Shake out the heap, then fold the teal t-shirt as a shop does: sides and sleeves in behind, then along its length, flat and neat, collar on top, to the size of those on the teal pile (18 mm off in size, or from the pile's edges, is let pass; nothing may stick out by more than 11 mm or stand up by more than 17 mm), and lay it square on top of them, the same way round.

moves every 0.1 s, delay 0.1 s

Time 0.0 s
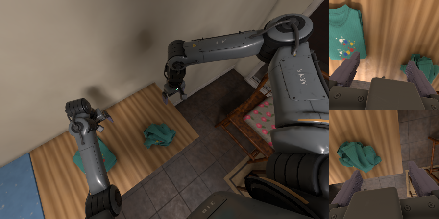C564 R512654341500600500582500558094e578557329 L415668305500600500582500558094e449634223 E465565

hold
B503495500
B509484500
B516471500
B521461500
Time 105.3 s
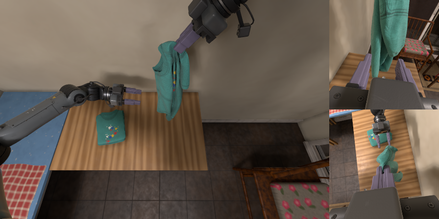C566 R509562328442582501499498600002e597530273 L471637328597524501501500400050e375589256 E500566

R500569498
R500499499
R501478501
hold
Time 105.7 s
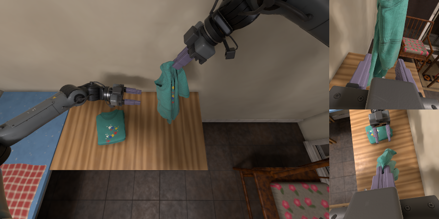C566 R509580328442582500499499600002e601537275 L471637328597524501501500400050e375589257 E500566

hold
hold
hold
hold
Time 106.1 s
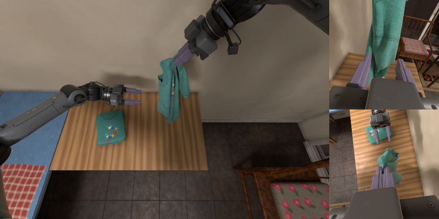C566 R509580328443582500499500600002e601537275 L471638328597524500501500400050e375589257 E500566

hold
hold
hold
hold
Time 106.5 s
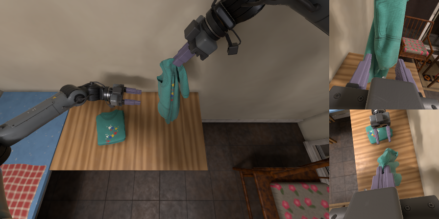C566 R509580328443582500499500600002e601537275 L471638328597524500501500400050e375589257 E500566

hold
hold
hold
hold
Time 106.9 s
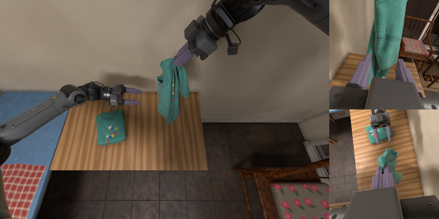C566 R509580328443582499499500600002e601537275 L471638328597524500501500400050e375589257 E500566

hold
hold
hold
hold
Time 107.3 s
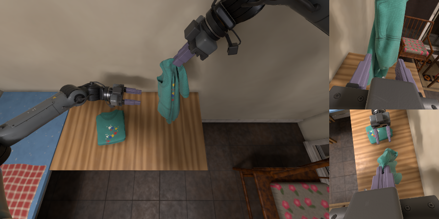C566 R509580328443582499499500600002e601537275 L471638328597524500501500400050e375589257 E500566

hold
hold
hold
hold
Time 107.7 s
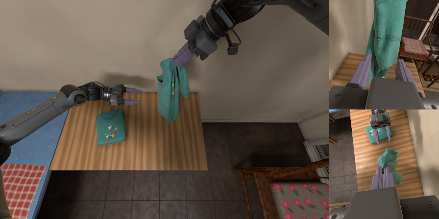C566 R509580328443582499499500600002e601537275 L471638328597524500501500400050e375589257 E500566

hold
hold
hold
hold
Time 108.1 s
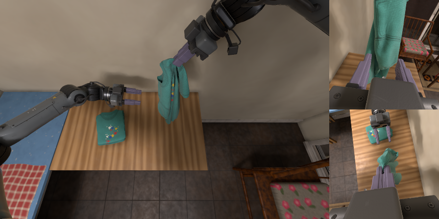C566 R509580328443582500499500600002e601537275 L471638328597524500501500400050e375589257 E500566

hold
hold
hold
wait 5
L508497504500506500490
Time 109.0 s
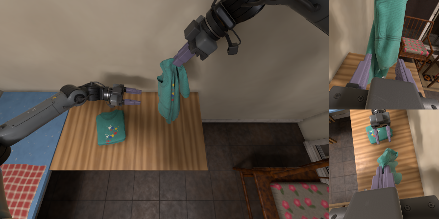C566 R509580328443582500499500600002e601537275 L471638328597524500501500400050e375589257 E500566

L515495508500513499500
L519492511500515499500
L517493510500514500500
L517493510500514499500
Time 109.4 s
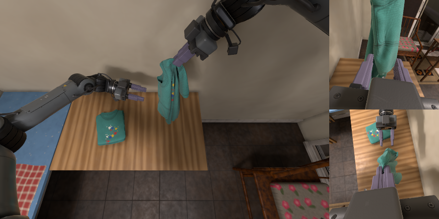C566 R509580328443582500499500600002e601537275 L478635332595523481480500402040e388585270 E500566

L517493510499514499500
L517494510500514499500
L516494509500513499500
L510496505500508500500
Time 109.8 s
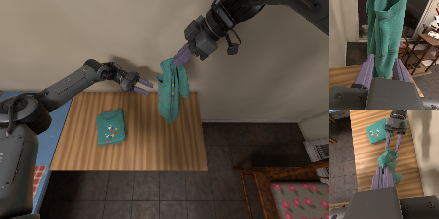C566 R509580328443582500499500600002e601537275 L485632336589521460460500409040e409581283 E500566

hold
hold
hold
hold
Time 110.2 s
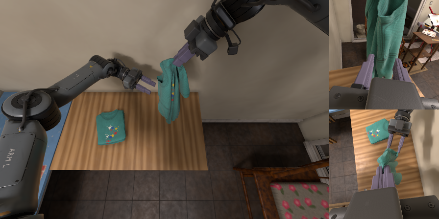C566 R509580328443582499499500600002e601537275 L486632336589521459458500409040e411580284 E500566

L500500500
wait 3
L505502497500503500500
L511504494500505500500
L513505494500505499500
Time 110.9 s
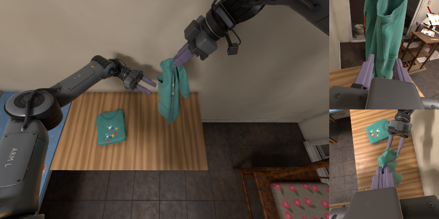C566 R509580328443582499499500600002e601537275 L488632335587521455454500411040e414581285 E500566

L511505494500505500500
L511504494500503500500
L510502494
L509503494
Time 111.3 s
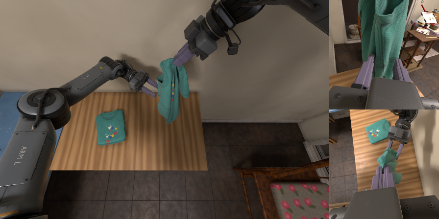C566 R509580328443582499499500600002e601537275 L493634332585521451450500413040e418582285 E500566

L509502495
hold
hold
L500500500
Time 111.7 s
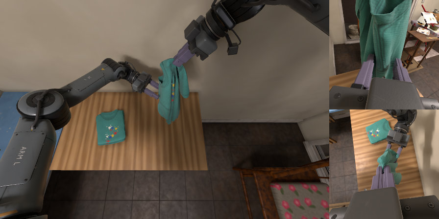C566 R509580328443582500499500600002e601537275 L495635331585521451450500413040e417582285 E500566

hold
L500500500
hold
hold
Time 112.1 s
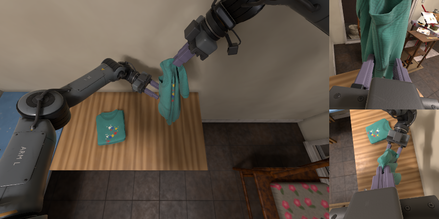C566 R509580328443582500499500600002e601537275 L495635331585521451450500413040e417582285 E500566

hold
hold
hold
hold
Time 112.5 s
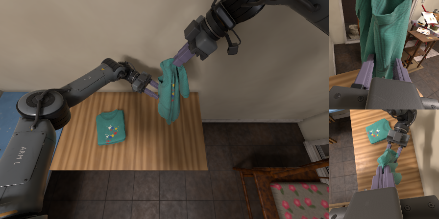C566 R509580328443582499499500600002e601537275 L495635331585521451450500413040e417582285 E500566

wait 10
L501500500500500500460
L502501499
L502501499
L501500499
L501500499
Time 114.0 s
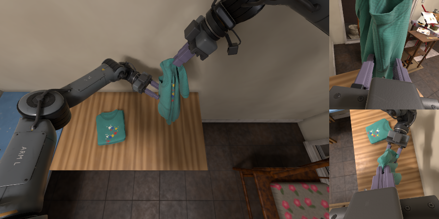C566 R509580328443582499499500600002e601537275 L496635331585521451450500413028e417582285 E500566

hold
hold
hold
hold
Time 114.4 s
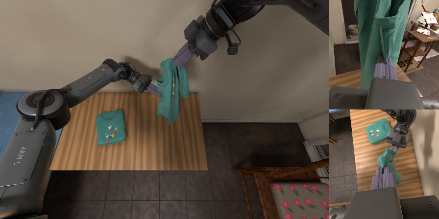C566 R509580328443582499499500600002e601537275 L496635330585521451450500413002e417582285 E500566

hold
hold
hold
hold
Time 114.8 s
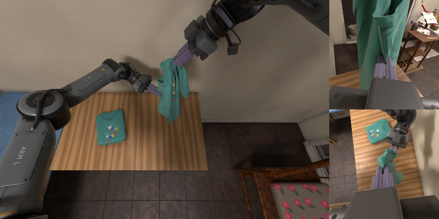C566 R509580328443582500499500600002e601537275 L496635330585521451450500413002e417582285 E500566

hold
hold
hold
hold
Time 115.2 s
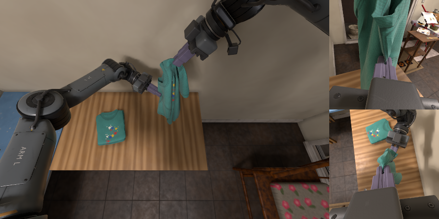C566 R509580328443582500499500600002e601537275 L496635330585521451450500413002e417582285 E500566

hold
hold
hold
R504501501501500499500 L494494501502497505500
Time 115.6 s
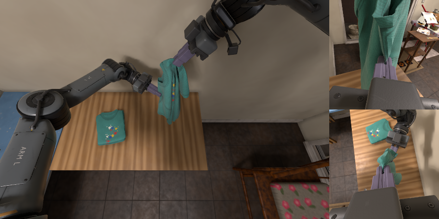C566 R509580328443582500499500600002e601537275 L496635330585521451450500413002e417582285 E500566

R507503503501501497500 L487488502503493510500
R507503504501501496500 L483486502504492511500
R508503503501501495500 L485486501504493511500
R509503503501501495500 L485486501504492511500
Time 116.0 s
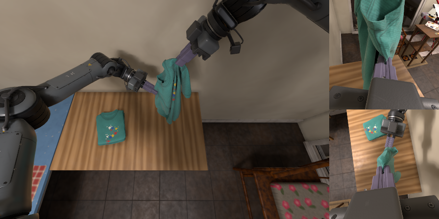C566 R512581329448585502501498600002e600535274 L490629331585537462460498408002e404572282 E500566

R508503503501501496500 L484486502504492511500
R508504503501501496500 L484486502504492511500
R508504503501500496500e499491496 L485485502505492511500
R508503503501500496500e499489495 L484486501504492511500
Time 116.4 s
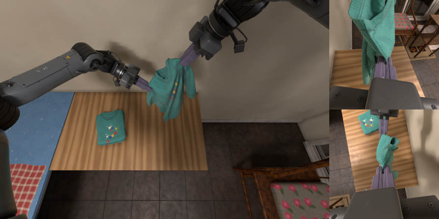C566 R516583330453588504501497600002e600533273 L483623332581553476473499404002e393564276 E500566

R508503503502501496500e499491496 L485486502504493511500e486477489
R508505504502501495500e498494498 L488484503504494512500e493473492
R508506505502501495500e496495500 L490481504504494514500
R508506505502501495500 L492480505504494515500
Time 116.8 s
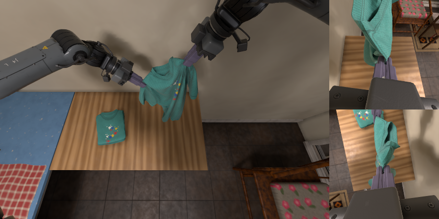C566 R520585332459591507502494600002e599530272 L477616333571569488483501401002e390552272 E500566

R507506505502500495500 L492481505504494515500
R507507505502500494500 L492481504504494515500
R507506504501501494500e494493499 L491480504504494515500
R508506504501501495500e495491497 L491480504504494515500
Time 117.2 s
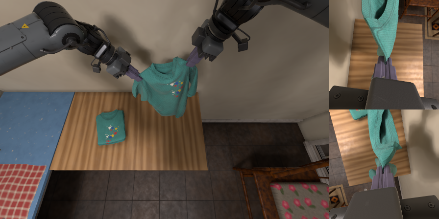C566 R523588334467594509502491600002e596528273 L473607335554584499492504400002e393540271 E500566

R508506505502501495500e496492497 L491480504504494514500
R507506505502501495500e495495499 L491480504504494514500
R507506505502500495500e495497501 L491479505504494515500
R508507505502500495500e496498501 L491480504504494515500
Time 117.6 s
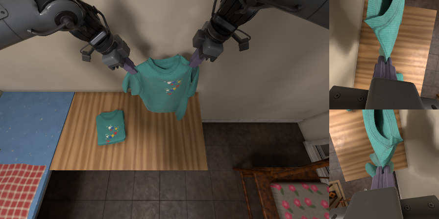C566 R526591336474596512502488599002e594525272 L469598337534594509499509400002e400529270 E500566

R507506504502501495500 L491481504504495514500
R504504502 L495488502502497509500
hold
R501500500500500499500
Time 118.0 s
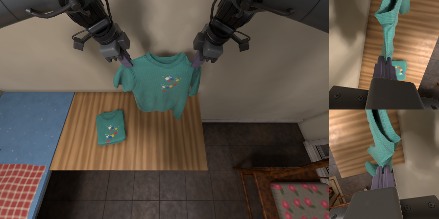C566 R528593338479597514503486599002e593525272 L467593338520597513503513401002e406522270 E500566

hold
hold
hold
hold
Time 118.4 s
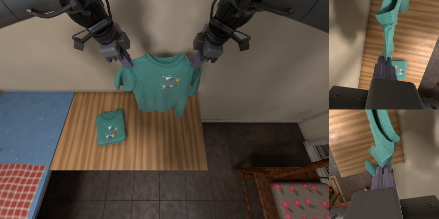C566 R528593338480597514502486599002e593525272 L467593338520597513503513401002e406523270 E500566

hold
hold
hold
hold
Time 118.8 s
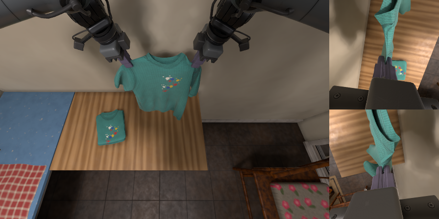C566 R528593337480597514503486599002e593525272 L467593338520597513503513401002e406523270 E500566

hold
hold
hold
hold
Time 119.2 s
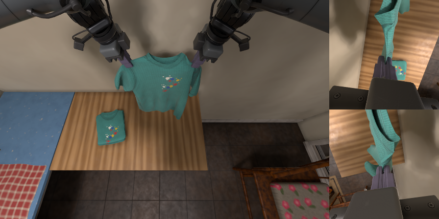C566 R528593337480597514503486599002e593525272 L467593338520597513503513401002e406523270 E500566

hold
hold
hold
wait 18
R500466500e490476488 L500466500
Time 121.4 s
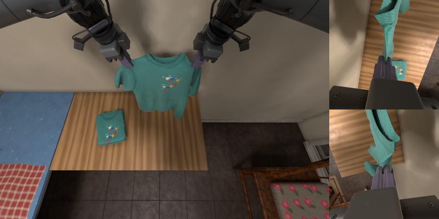C566 R528593337480597514503486599002e593525272 L467593338520597513503513401002e406523270 E500566

R500446500e482461480 L500446500e515469484
R500506502e498492495 L500506502e500495497
R500571500e514528514 L499571499e485528513
R500517498e505507503 L500517498e494508501
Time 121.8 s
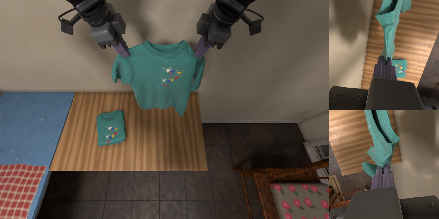C566 R528591338480597514502487599002e591521271 L467591338520597513503513401002e407522269 E500566

R500440501e488474485 L500440501e512474486
R500486502e498494497 L500486502e502494497
R500570498e514532517 L500569498
R500552496e512527513 L500551497e487527512
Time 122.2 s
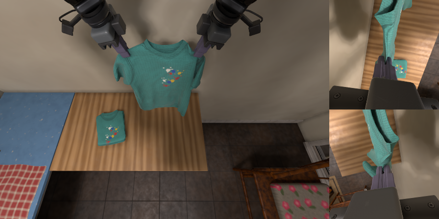C566 R528590338480597514502486599002e592522271 L467591338520597513503513401002e406522269 E500566

R500491500 L500491500
R500478502 L500478501
R500495499
hold
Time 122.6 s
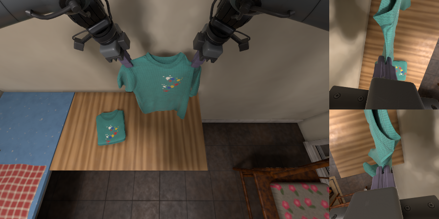C566 R528592338479597514503486599002e592521271 L467592338520597513503513401002e406522269 E500566

hold
hold
hold
R500500503 L499501503501499500500
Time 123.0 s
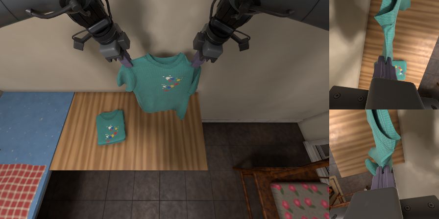C566 R528593338480597514503486599002e592521271 L467593338520597513503513401002e406522269 E500566

R500502516502500500500 L499502517503499500500
R499505531505501500500 L498504531505499500500
R498506538506502500500 L498506537506499500500
R498506538505501500500 L498506538506499500500
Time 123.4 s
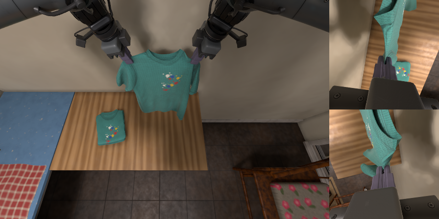C566 R528594347480596518503482598002e586524275 L466594347520596518504518402002e411524273 E500566

R499506538505501500500 L498505539506498499500
R499506537506502500500 L498506537506498499500
R499511533506501500500 L499511532506499500500
R500517528506501500500e491511508 L500516528506499500500e510510508
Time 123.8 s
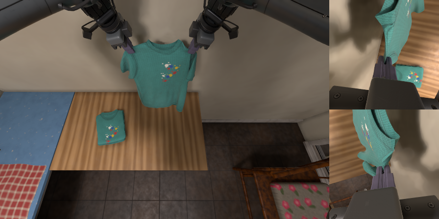C566 R527597363480594526505475597002e577529280 L466597363520594526506526404002e418529278 E500566

R500519525507501500500 L500519526506498500500
R500518523506501500500 L500518523506499500500
R500511514504501500500 L499511514504499500500
R500503505 L500503505
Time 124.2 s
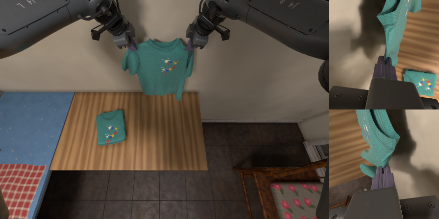C566 R527605374480592533506467594002e574534283 L465605374520592534508533406002e421534281 E500566

hold
hold
hold
hold
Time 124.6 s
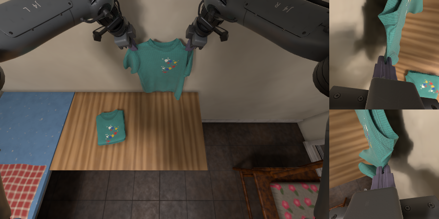C566 R527605374480592535507466594002e575534283 L466605374520592535508534406002e421534281 E500566

hold
hold
hold
R499503493498500506500 L503494493499501498500
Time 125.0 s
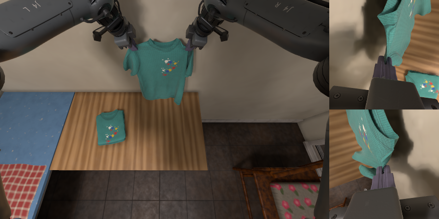C566 R527605374480592535507466594002e575534283 L466605374520592535508534406002e421534281 E500566

R498507486497499512500 L506489486497501496500
R498508484497498514500 L507487484496501495500
R497507484496498514500 L508487484496502495500
R496507483496498514500 L508486484497502495500
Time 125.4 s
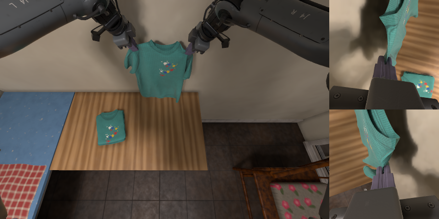C566 R526608369465589530510472595002e589539281 L468601369526592530508529405002e417532279 E500566

R497507484497498514500 L508487483496501495500
R498508484497498514500 L507487483496501495500
R498507484496498514500 L507486484496501495500
R497506484496498513500 L508487484496501496500
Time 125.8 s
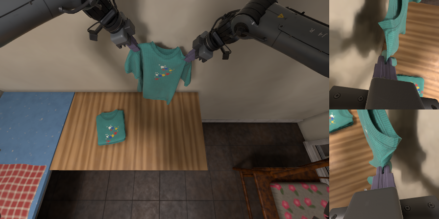C566 R525611361446581524513479597002e602547278 L472595361533591525508523403002e412530276 E500566

R498506484497498513500 L508487484496502496500
R498507484497498514500 L507487484496502495500
R497508483496498514500e519519490 L508487483496501495500
R489511480496497515500 L509489480496502495500e490497493
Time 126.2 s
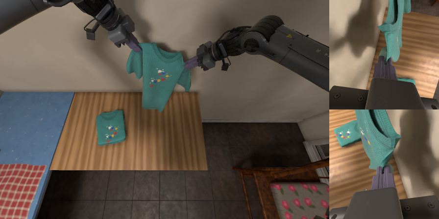C566 R524614354430569518513487598002e611556274 L475589354540590519507517402002e409528274 E500566

R481516476497495515500 L511491477496503494500e488497493
R476519474498495516500 L511492475495503494500
R477519475498495516500 L511491474495503494500
R478519475497495516500 L511491474494503494500
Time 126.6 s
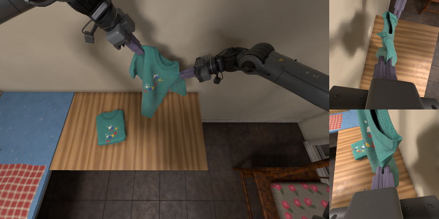C566 R515621343415551510508494599002e616569271 L480584343548587511505510401002e403528271 E500566

R477518475497495516500 L512491475494503494500
R477518475497495516500 L512492475495503494500
R479517476497495515500 L510492476495502495500
R488511485499497509500 L506495485497502497500
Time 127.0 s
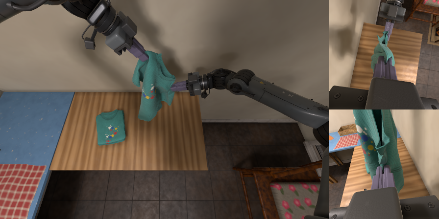C566 R505629332404529501501500600002e615584269 L485581332556583503501502400002e398530270 E500566

hold
R501500501500500500500
L500499501
R500501500499500500540
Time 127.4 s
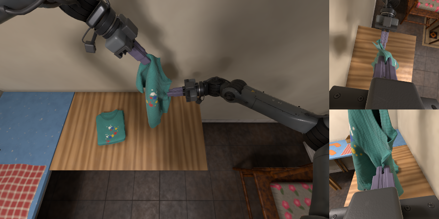C566 R503631330403524500500500600002e615585269 L486580330557582500500501400002e398530270 E500566

R500501500499500500540
R500501500500500499540
R500500500500500499540
R500499500500500500530
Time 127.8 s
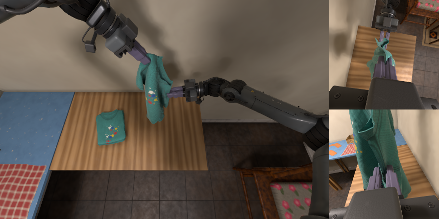C566 R503631330403524500500501600027e615585269 L486580330557582501500501400002e398530270 E500566

hold
hold
hold
hold
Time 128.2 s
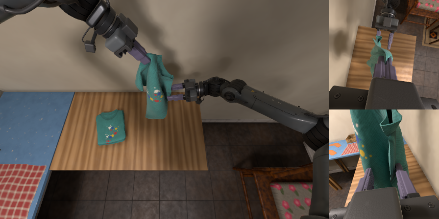C566 R503631330403524499500501600050e615585269 L486580330557582501500501400002e398530270 E500566

hold
hold
hold
hold
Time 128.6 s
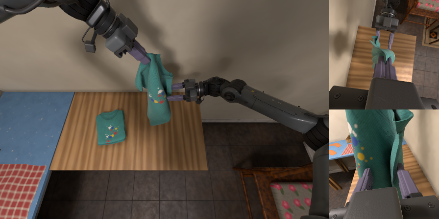C566 R503631330403524499500501600050e615585269 L486580330557582501500501400002e398530270 E500566

R509503500
R523507500
R532509500
R533509500e512496490 L500500500499500500500
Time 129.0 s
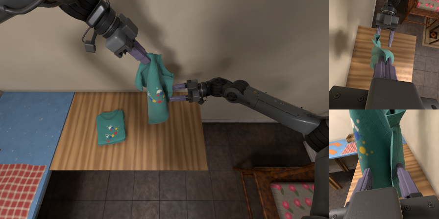C566 R510633330403524500500501600050e618585266 L486580330557582501500501400002e398530270 E500566

R533509500e511495491
R534509500
R524506500
R510503500
